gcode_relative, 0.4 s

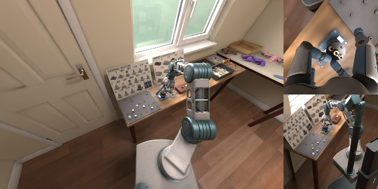R 628 -75 815, -4 8 -100, 90 44 0, 3, tips 0 -10 128, 98 0 155, 0 11 128, -97 0 156. Base. Head -1 50. Camera 17 162 1496, 64 -1 -77, -1 -100 0

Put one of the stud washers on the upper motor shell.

G91 G1 X0.0 Y-0.3 Z-8.8 A-0.5 B-0.4 C0.0 S0.2
